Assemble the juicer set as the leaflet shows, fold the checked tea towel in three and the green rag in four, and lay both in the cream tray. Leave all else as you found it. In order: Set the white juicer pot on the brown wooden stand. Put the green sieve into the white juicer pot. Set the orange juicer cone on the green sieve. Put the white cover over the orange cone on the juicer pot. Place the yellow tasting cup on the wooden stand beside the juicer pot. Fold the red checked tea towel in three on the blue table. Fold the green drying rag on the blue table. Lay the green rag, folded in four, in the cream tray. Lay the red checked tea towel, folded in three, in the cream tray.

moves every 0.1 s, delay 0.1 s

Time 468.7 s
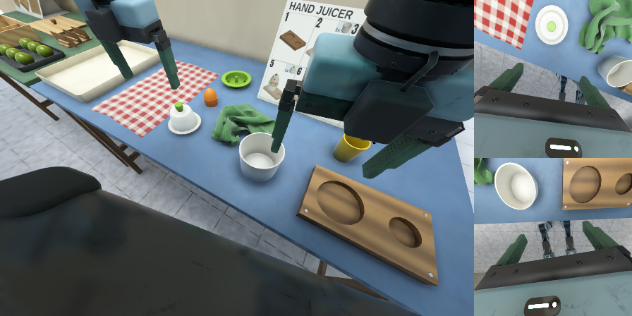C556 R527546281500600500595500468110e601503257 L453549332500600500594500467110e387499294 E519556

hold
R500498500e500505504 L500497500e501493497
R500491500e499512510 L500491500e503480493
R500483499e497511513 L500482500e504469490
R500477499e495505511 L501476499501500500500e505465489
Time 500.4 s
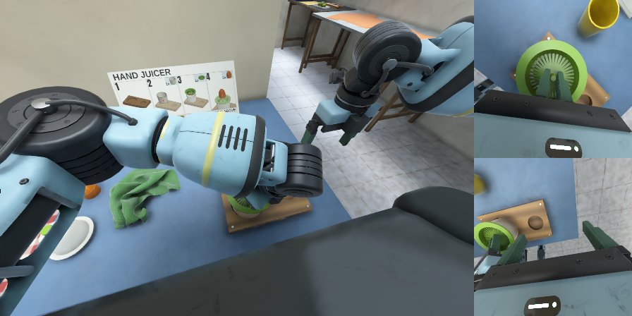C552 R555579321500600500596500527110e627535292 L508603301470591529570500572012e449536286 E485552

hold
hold
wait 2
L499500500500500500540
L499500500500500500540
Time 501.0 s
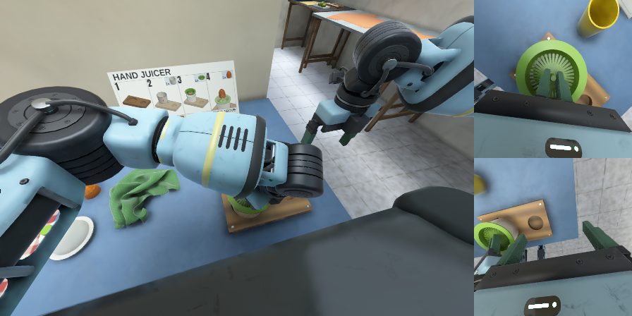C552 R555579321500600500596500527110e627535292 L508603301470591529570500572012e449536286 E485552

L500500500500500500540
L500500500500500500533
hold
hold
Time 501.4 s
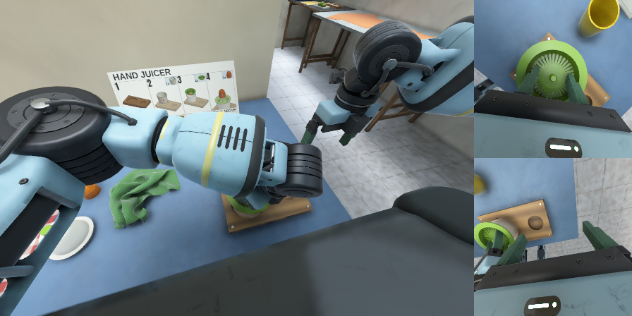C552 R555579321500600500596500527110e627535292 L507603301470591529570500572064e449536286 E485552

hold
hold
L500486500
L498472500
L484469501499502499500
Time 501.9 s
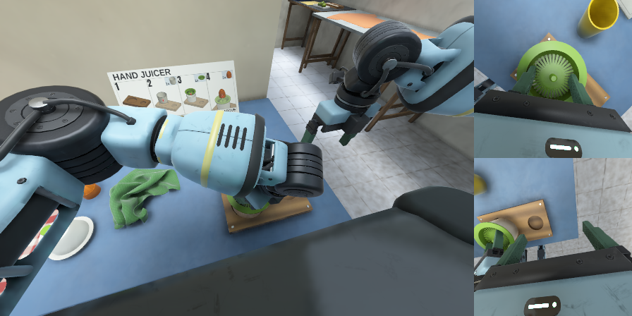C552 R555579321500600500596500527110e627535292 L507599301470591529570500572064e448533286 E485552

L468474503497504499500
L455485504496505498500e450490496
L450496504496506498500e442494492
L447501504496506498500e441499488
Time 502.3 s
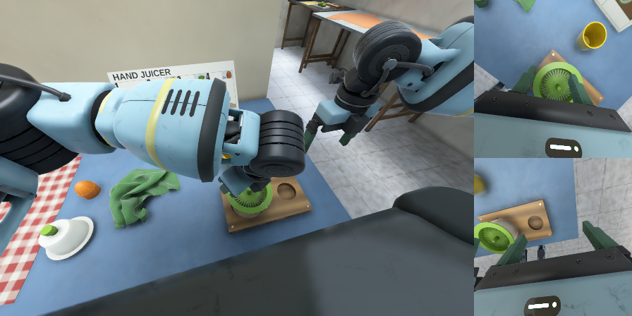C552 R555579321500600500596500527110e627534291 L492590302474593527574501567064e427529284 E485552

L447501504495505498500e442503484
L447501504495505498500e442503479
L448499505496506497500e447502475
L447501504496506498500e448504471
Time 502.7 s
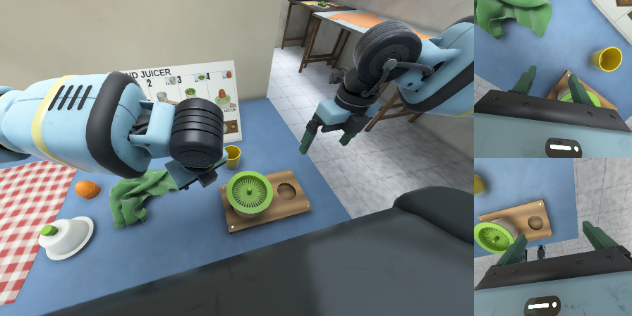C552 R555579321500600500596500527110e627535292 L469590304480595523580502560064e402530275 E485552

L447501503495506498500e452504468
L447500504495506498500e457503466
L447501504495506498500e460504464
L447500503496505498500
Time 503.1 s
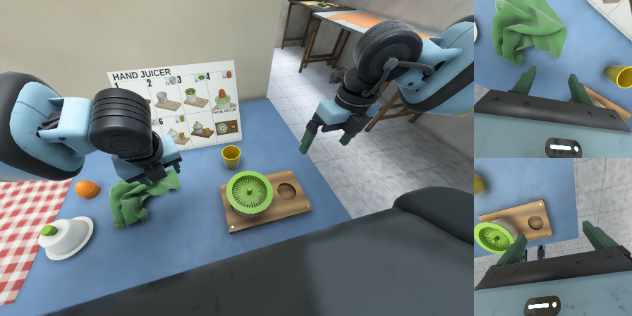C552 R555578321500600500596500527110e627534292 L446590305486597518585503552064e382531259 E485552

L447500503496505498500
L447500504496506498500
L447500504495506497500
L447500503495506497500e483501471
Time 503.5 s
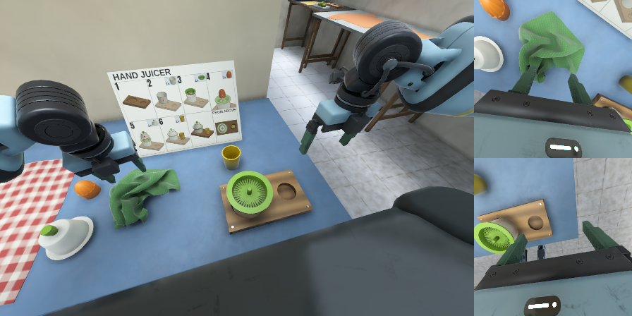C552 R555578321500600500596500527110e627535292 L422591307491599513590502544064e371535244 E485552

L447501503496506498500
L448500503496506498500
L448500503496506498500
L447500504496506498500
